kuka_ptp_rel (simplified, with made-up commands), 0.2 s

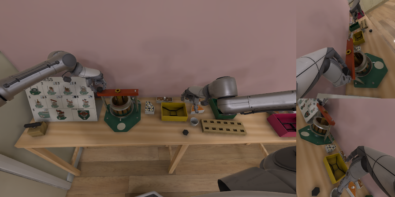R joints 36 90 -72 132 25 -38 68, 504 -350 1049, -1 0 -100, 96 29 0, 60, tips 10 -3 134, 16 101 136, 7 47 80, -11 43 72. L joints 67 44 -63 83 98 -57 -35, 713 107 1084, 1 1 -100, -18 98 0, 16, tips 15 -29 134, 16 -73 135, 7 -48 68, -12 -47 60. Torso joints 901. Base. Head -15 48. Camera 132 -21 1598, 64 -17 -75, -26 -97 0

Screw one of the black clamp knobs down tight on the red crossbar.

R: PTP_REL {A1 -4.27, A2 -1.73, A3 -0.20, A4 -1.96, A5 -5.19, A6 2.97, A7 -0.52}
R: GRIP(52.4)
R: SET_index({index_x 0.1, index_y -6.0, index_z -0.1})
L: PTP_REL {A1 -0.03, A2 0.05, A3 0.08, A4 0.12, A5 -0.06, A6 -0.04, A7 0.08}
L: GRIP(14.2)
L: SET_index({index_x 0.0, index_y -1.2, index_z -0.6})
